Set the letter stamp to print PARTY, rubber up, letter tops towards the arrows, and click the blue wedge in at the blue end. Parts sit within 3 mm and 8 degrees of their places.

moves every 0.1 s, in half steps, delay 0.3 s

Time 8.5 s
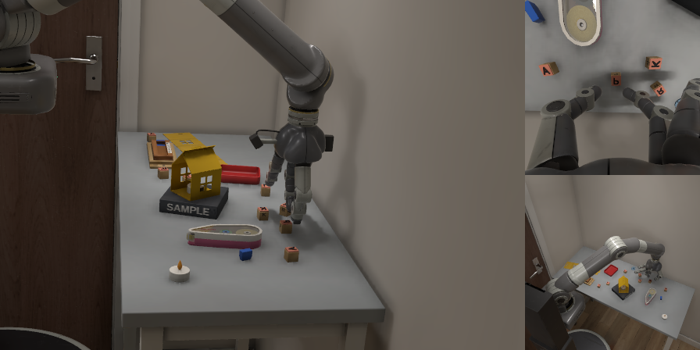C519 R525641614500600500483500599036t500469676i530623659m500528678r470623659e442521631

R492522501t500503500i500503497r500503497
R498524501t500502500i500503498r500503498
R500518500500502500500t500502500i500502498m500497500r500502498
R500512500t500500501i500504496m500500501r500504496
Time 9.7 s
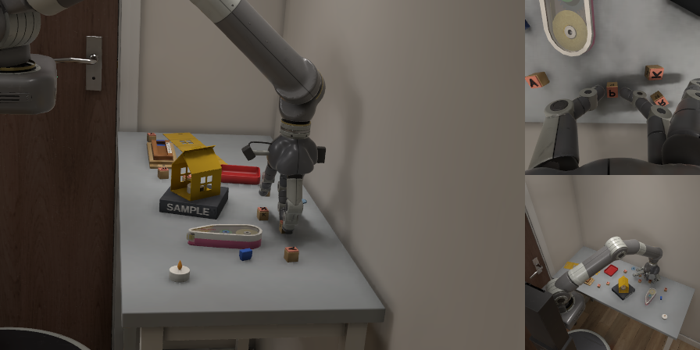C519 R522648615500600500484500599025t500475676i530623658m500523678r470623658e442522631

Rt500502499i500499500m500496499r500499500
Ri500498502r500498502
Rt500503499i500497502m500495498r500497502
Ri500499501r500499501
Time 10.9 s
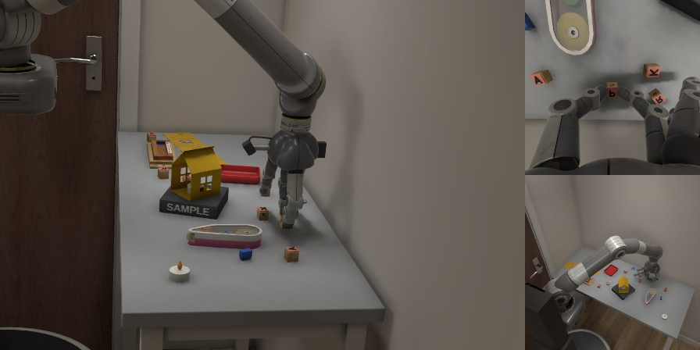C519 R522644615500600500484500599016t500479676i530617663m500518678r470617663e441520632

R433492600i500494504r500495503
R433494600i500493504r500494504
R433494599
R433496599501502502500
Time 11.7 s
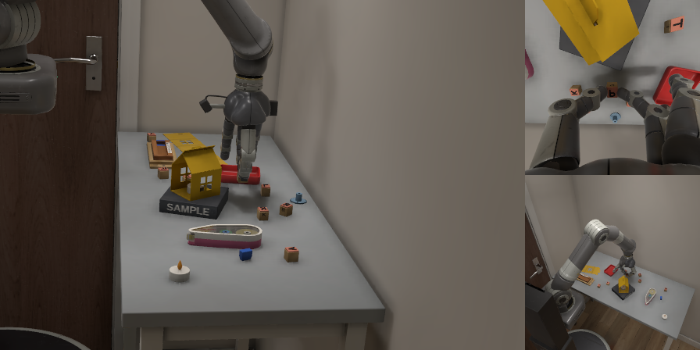C519 R496635654501600500485501599015t500479676i530601674m500518678r470603674e426495650

R425498591r500496502
R422498590r500495502
R420500589
R419500587501502502500
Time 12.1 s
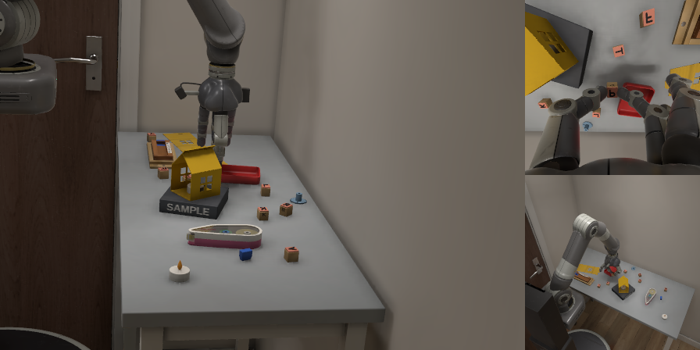C519 R480634676501600500485500599015t500479676i530597675m500518678r470602673e419488661

R419500583r500497501
R425502576
R438510563
R452516550
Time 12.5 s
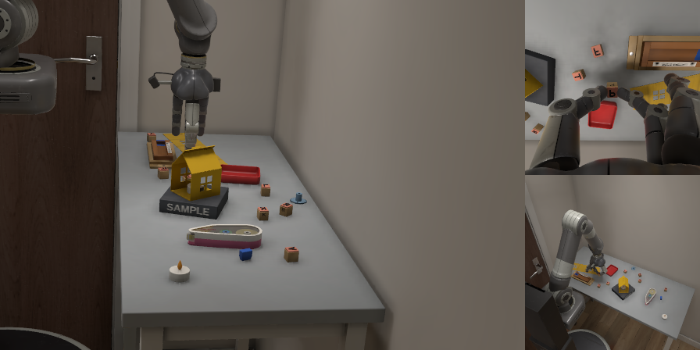C519 R462634696501600500486501599015t500480676i530595677m500518678r470597675e412483671

R472520530
R490518511
R498512501
R500506500
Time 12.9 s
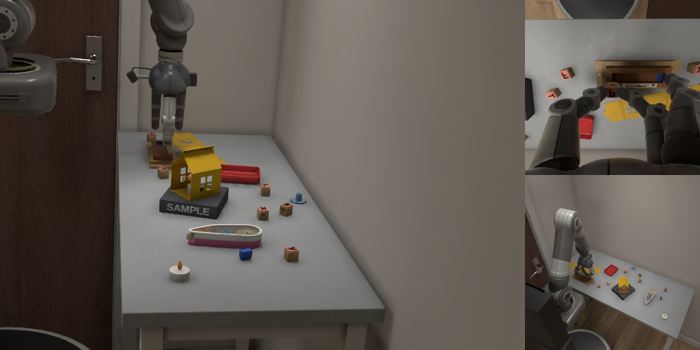C519 R448636710500600499486501599015t500480676i530595677m500518678r470594676e408482679

R500504500
hold
hold
hold
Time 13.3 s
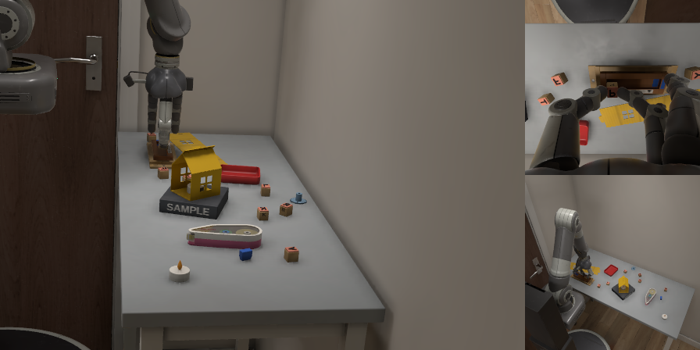C519 R446639712500600500486500599015t500480676i530595677m500518678r470594676e410483681

hold
R500502500
R499506498
R501508497500502500500
R502508499
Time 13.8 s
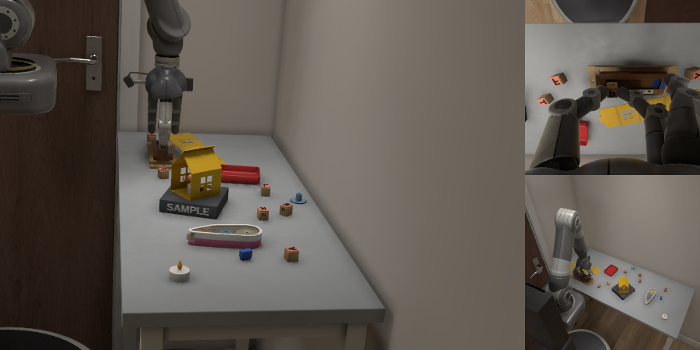C519 R447639712500600500486500599015t500480676i530595677m500518678r470594676e411483681

R500508500
R500510500
R499510498
R501510497
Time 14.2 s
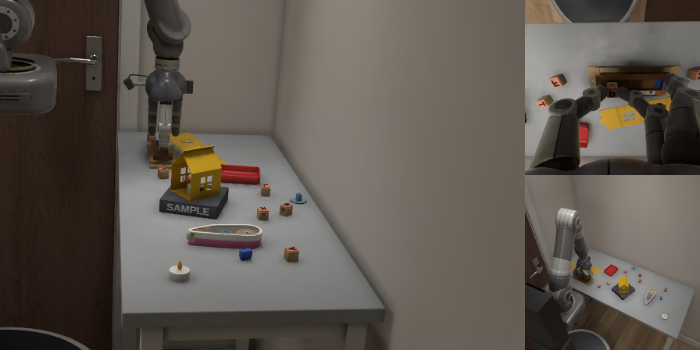C519 R447640712500600500487500599015t500480676i530595677m500518678r470594676e412484681

R501508497
R500506500
R500504500
hold
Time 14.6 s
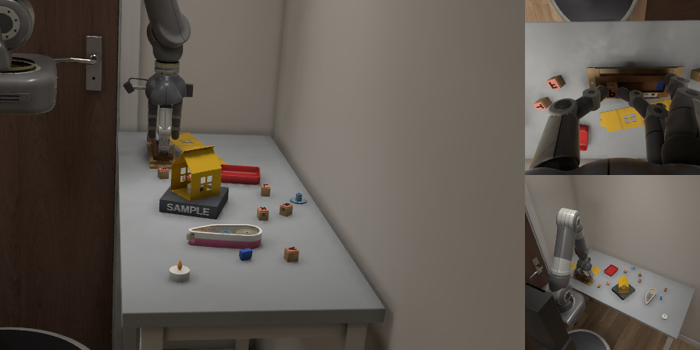C519 R447643711500600500487500599015t500480676i530595677m500518678r470594676e414485682

R500502500
R500502500500502500500
hold
hold
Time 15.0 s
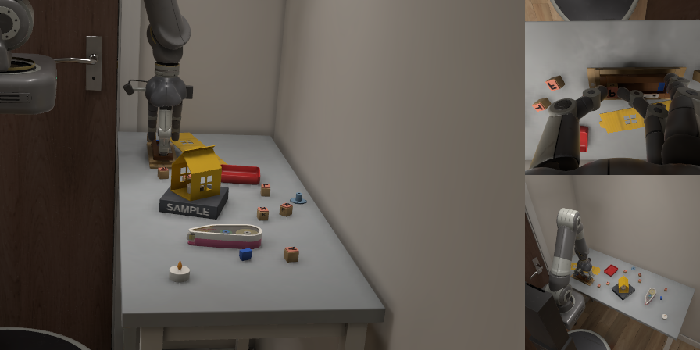C519 R447644711500600500487500599015t500480675i530595677m500518678r470594676e414486683

Rt500504499m500493498
Rt500501500m500499500
Rt500498500m500501500
Rt500497500m500502500
Rt500495500m500503499
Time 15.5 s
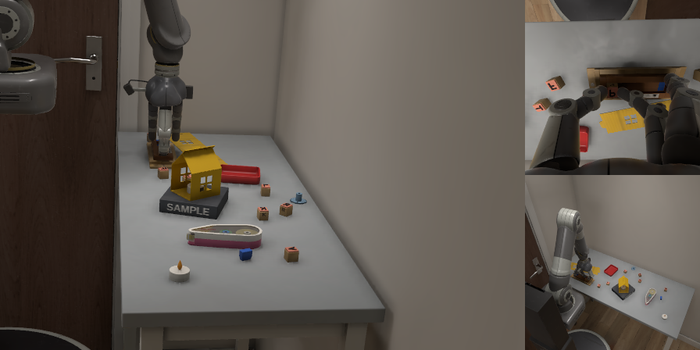C519 R447644711500600500488500599015t500480675i530595677m500518678r470594676e414486683

Rt500496500m500504500
Ri500505497r500506497
Rt500498500i500517491r500518491
R501490497t500495500i500519489m500505500r500520489
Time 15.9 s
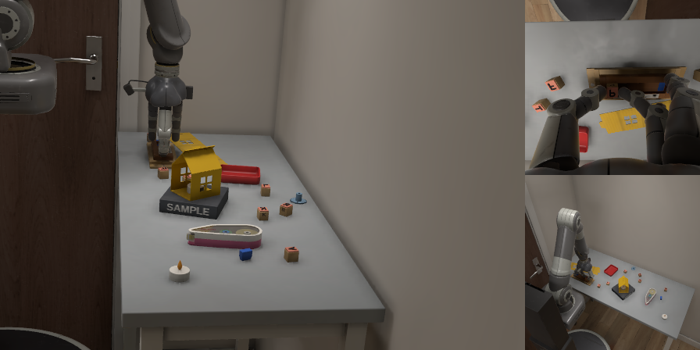C519 R447644711500600500488500599020t500477676i530595677m500521678r470594676e414486683

R503472497500502500500t500495500i500518488m500505500r500519488
R513464485500518500500i500513490r500512491
R530472464500542500500i500511491r500510492
R545484449500560500500
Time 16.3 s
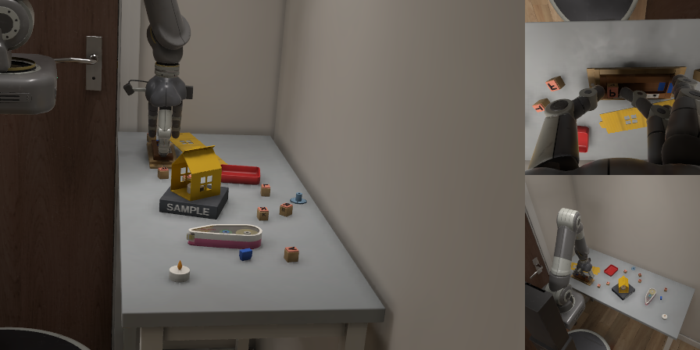C519 R447643711500600500488500599028t500473676i530609669m500524678r470609669e414485682

R551492442500568500500
R552498439499570498500i500502498r500502498
R552500439499570498500
R552500439499570498500
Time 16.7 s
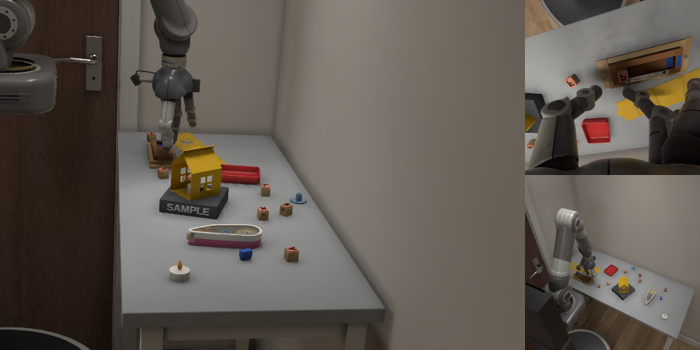C519 R453637704500600500517500599035t500470676i530623659m500528678r470623659e410482678

R552500439497570499500r500502498
R552500439498570501500
R552500439499570498500r500503497
R549500438499570498500
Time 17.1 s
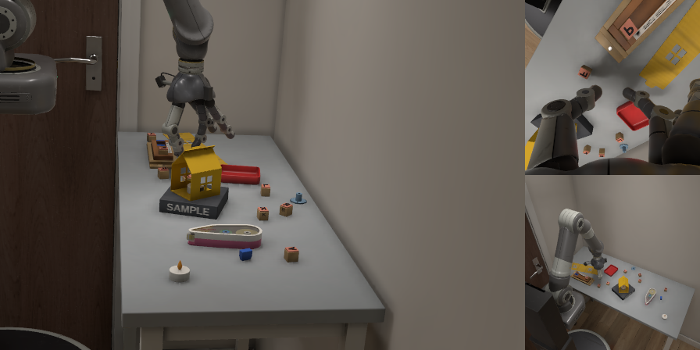C519 R465637691501600500566500575036t500470676i530624657m500528678r470623659e413484676

R547498439499568498500
R548498437497568499500
R546500433498568501500
R545500434498568501500
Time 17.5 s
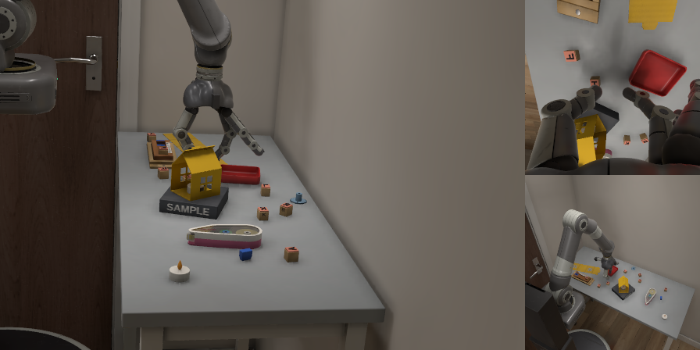C519 R476637677500600499596500529036t500470676i530624657m500528678r470622659e418487675

R542500433497570499500
R541500431497570499500
R540498429497568499500
R540498427497568499500
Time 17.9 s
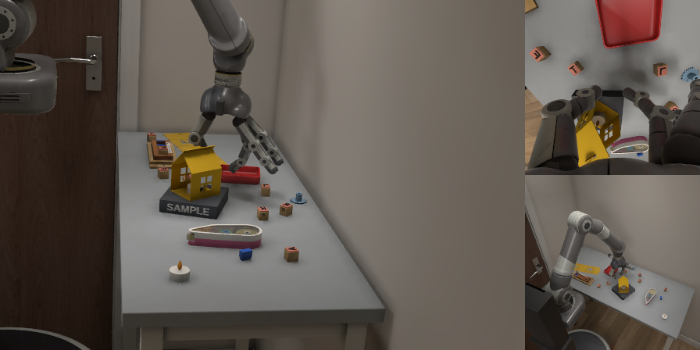C519 R486636662498600498597501476036t500470676i530624657m500528678r470622659e425492674

R540500427499568498500
R540500427500568500500
R539500425500568500500
R539500425499568498500
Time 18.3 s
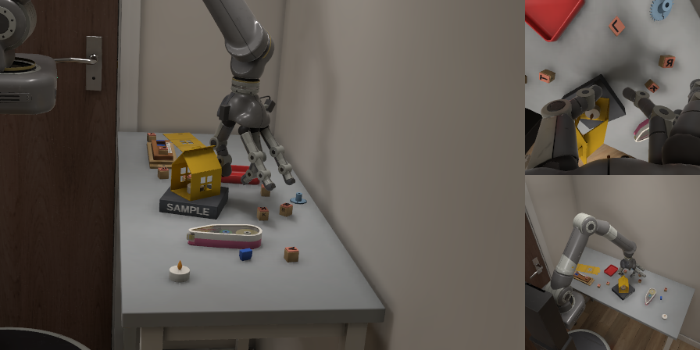C519 R495636646497600497570500429036t500470676i530624657m500528678r470622659e431498673

R536500424499568498500
R535498423499568498500
R534500419499568498500
R532500420498568496500
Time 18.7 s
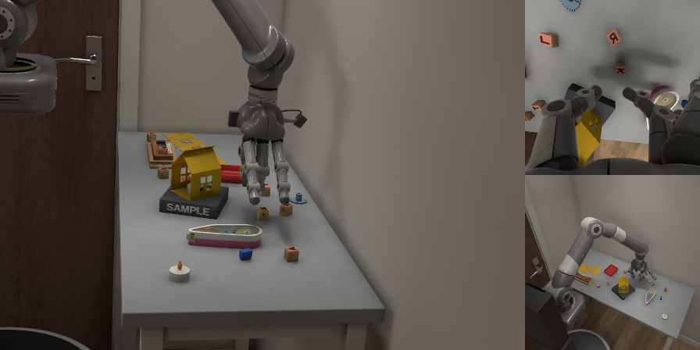C519 R504636630496600500523501403036t500470676i530624657m500528678r470622659e439506669

R532500420498568496500
R532498420498568496500
R532500420498568496500
R532500420498566496500
